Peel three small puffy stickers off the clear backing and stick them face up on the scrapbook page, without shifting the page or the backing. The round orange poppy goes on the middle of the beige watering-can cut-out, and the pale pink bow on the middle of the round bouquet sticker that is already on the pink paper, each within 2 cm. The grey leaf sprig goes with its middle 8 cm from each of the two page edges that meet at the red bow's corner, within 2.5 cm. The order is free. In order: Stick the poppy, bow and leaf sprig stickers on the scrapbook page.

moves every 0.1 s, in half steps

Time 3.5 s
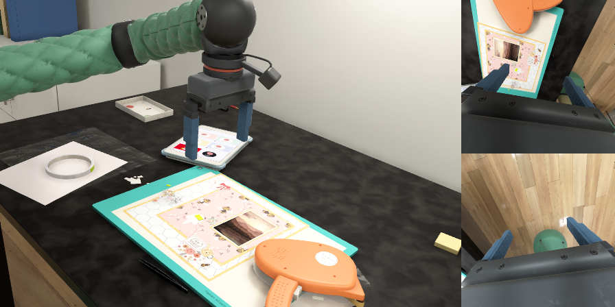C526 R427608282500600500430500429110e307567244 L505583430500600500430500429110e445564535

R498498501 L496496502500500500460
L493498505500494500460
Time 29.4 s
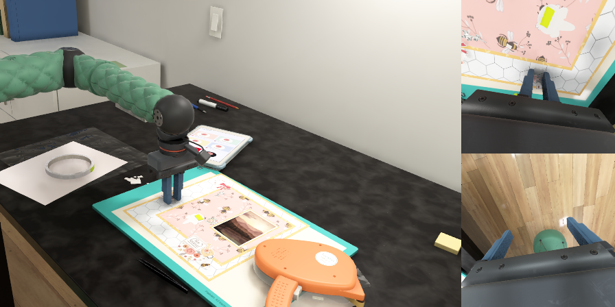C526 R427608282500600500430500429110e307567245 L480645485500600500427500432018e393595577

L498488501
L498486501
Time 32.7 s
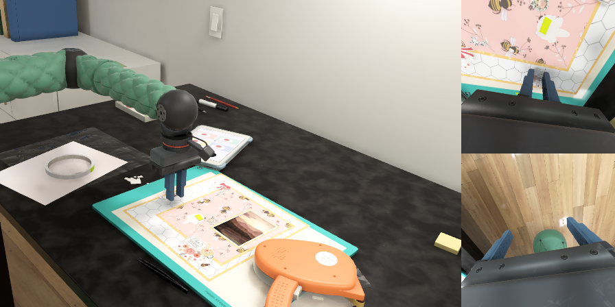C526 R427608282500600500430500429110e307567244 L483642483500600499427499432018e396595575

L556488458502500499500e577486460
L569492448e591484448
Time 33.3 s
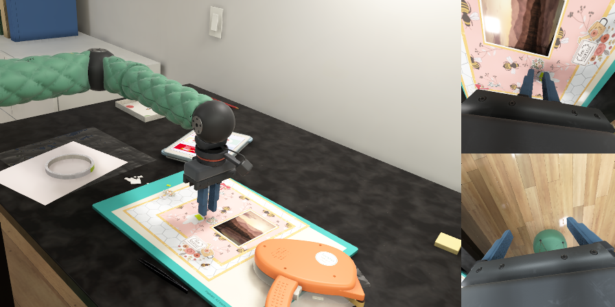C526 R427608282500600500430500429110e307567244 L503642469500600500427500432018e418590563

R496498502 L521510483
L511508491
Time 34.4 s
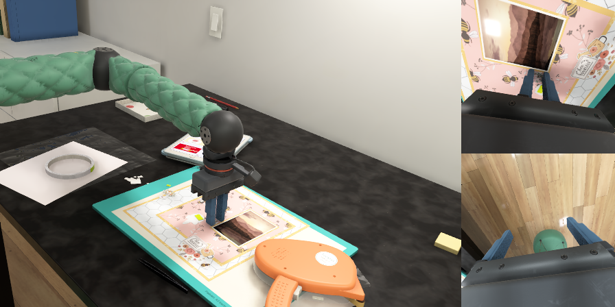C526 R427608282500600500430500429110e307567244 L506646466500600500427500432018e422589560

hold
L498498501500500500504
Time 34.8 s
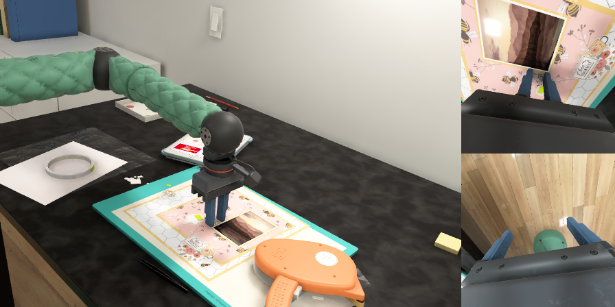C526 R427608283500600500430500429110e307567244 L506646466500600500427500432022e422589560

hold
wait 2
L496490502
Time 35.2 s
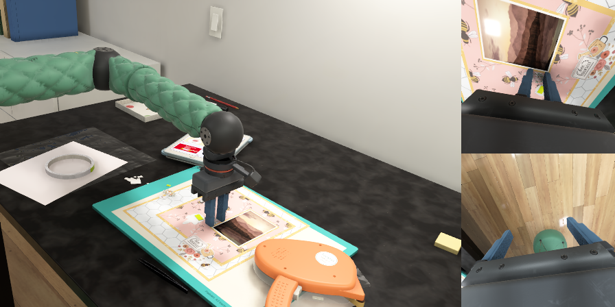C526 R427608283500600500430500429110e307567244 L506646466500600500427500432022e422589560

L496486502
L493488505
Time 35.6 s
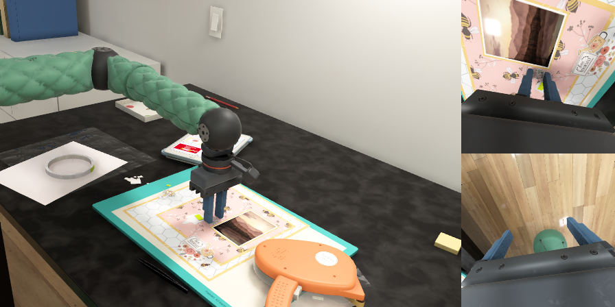C526 R427608283500600500430500429110e307567244 L505644467500600500427500432022e420589561

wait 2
L498496501500500500478
hold
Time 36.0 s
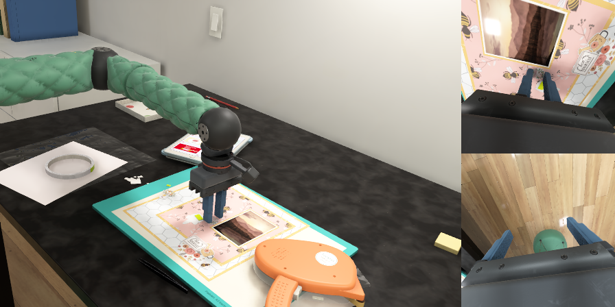C526 R427608283500600500430500429110e307567244 L505644467500600500427500432022e420589561

hold
hold
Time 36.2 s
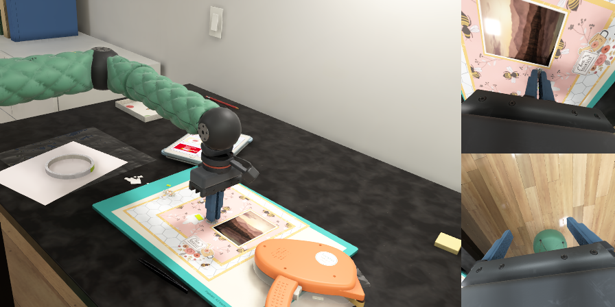C526 R427608283500600500430500429110e307567244 L505644468500600500427500432000e420589561

hold
hold
L498498501
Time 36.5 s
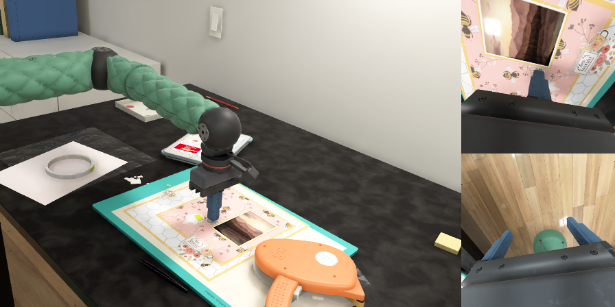C526 R427608283500600500430500429110e307567244 L505644468500600500427500432000e420589561

L498502501
L498504501
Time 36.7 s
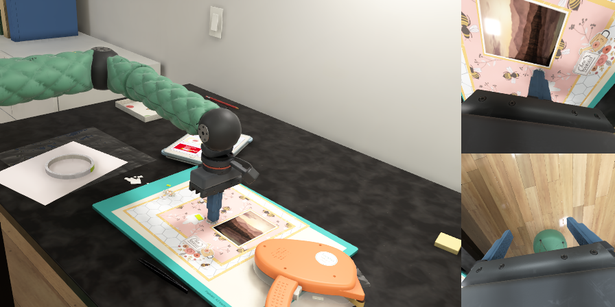C526 R427608283500600500430500429110e307567244 L505645468500600500427500432000e420589561

L497502499
hold
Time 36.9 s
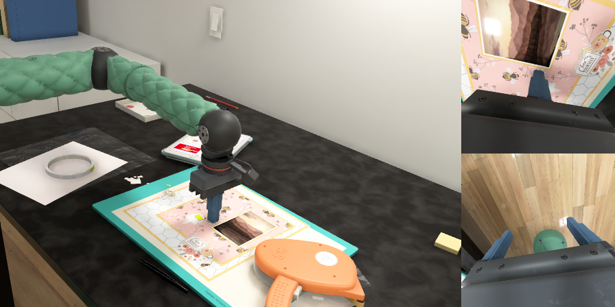C526 R427608283500600500430500429110e307567244 L505646468500600500427500432000e420589561

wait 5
L498498501
hold
hold
hold
hold
L497486499
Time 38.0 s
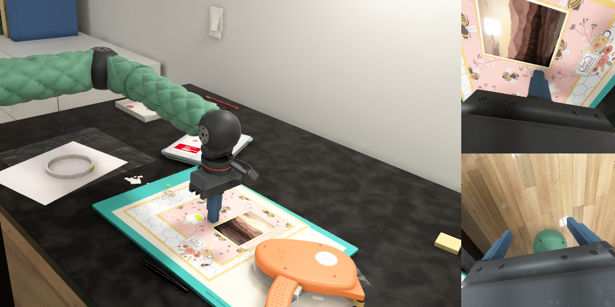C526 R427608283500600500430500429110e307567244 L505646468500600500427500432000e420589561

L497472499500500500540
L502450495500500500540
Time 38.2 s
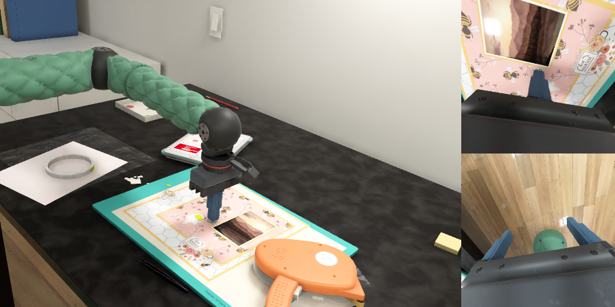C526 R427608283500600500430500429110e307567244 L505643467500600500427500432000e420589561

L507432491499500498540
L514418481499500498540e531498475
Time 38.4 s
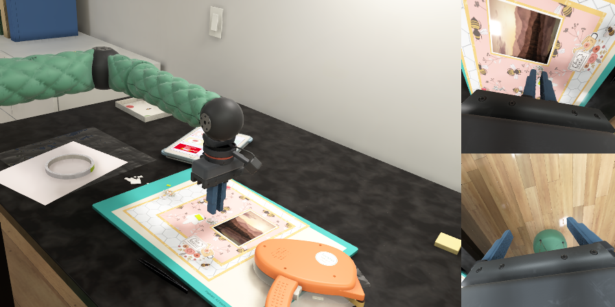C526 R427608283500600500430500429110e307567244 L506637467500600500427500432021e421589561

L520412475500500500540
L521420472500500500540
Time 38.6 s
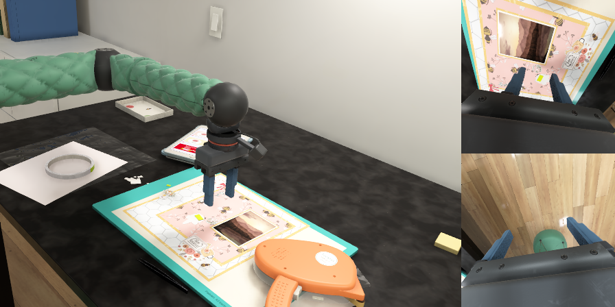C526 R427608283500600500430500429110e307567244 L508628464500600500427500432060e424589558

L519434477
L511452485
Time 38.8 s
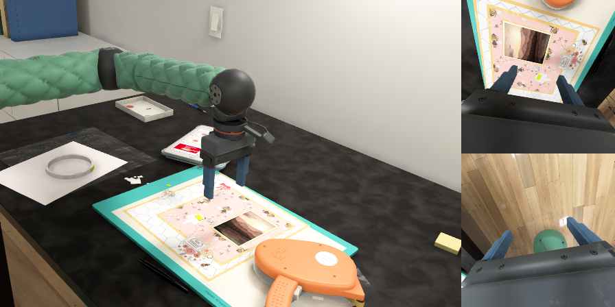C526 R427608283500600500430500429110e307567244 L511621462500600500427500432080e428587555

L505464491
L500480496
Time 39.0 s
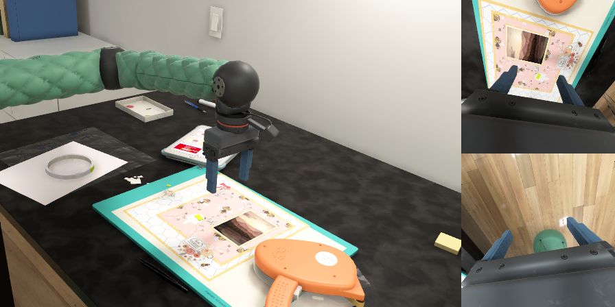C526 R427608283500600500430500429110e307567244 L512618461500600500427500432080e429586554

L499490498
hold
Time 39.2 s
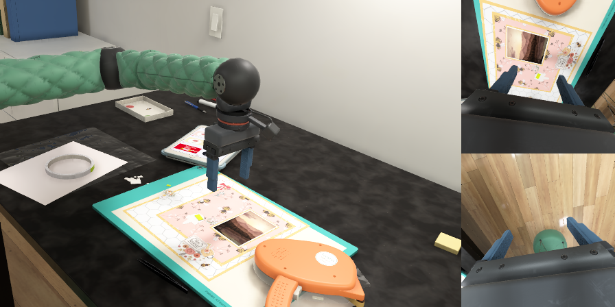C526 R427608283500600500430500429110e307567244 L512617460500600500427500432080e429586554

hold
hold
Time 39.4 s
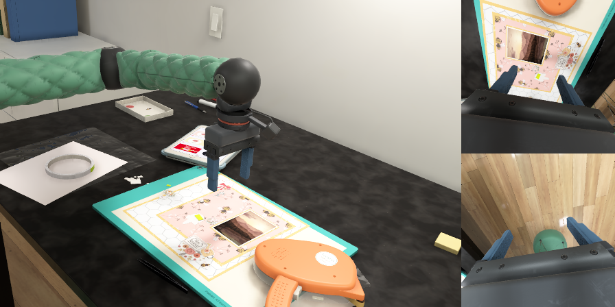C526 R427608283500600500430500429110e307567244 L512617460500600500427500432080e430586554

hold
hold
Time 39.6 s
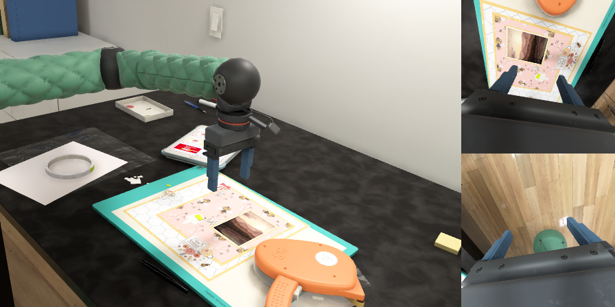C526 R427608282500600500430500429110e307567244 L512617460500600500427500432080e430586554

hold
hold
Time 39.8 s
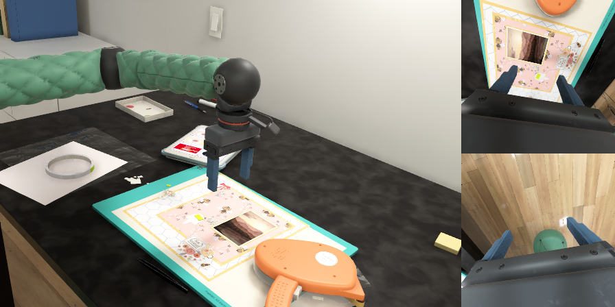C526 R427608282500600500430500429110e307567244 L512617460500600500427500432080e430586554

hold
hold
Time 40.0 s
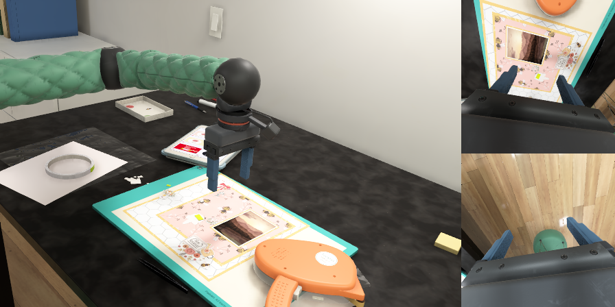C526 R427608282500600500430500429110e307567244 L512617460500600500427500432080e429586554

done
